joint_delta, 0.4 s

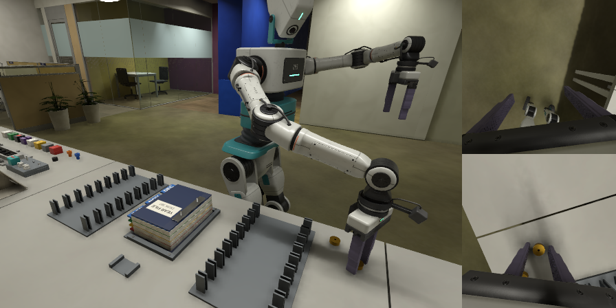R joints 61 41 -67 48 -108 77 21, 561 -427 16, 0 0 -100, -28 -96 0, 46. L joints 101 36 -88 83 -82 100 -103, 520 201 302, 0 0 -100, 49 -87 0, 128. Torso joints 384. Base. Camera 582 -1011 512, -56 74 -38, 79 61 1

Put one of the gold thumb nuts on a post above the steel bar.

R500500500500500500500460 B500500500
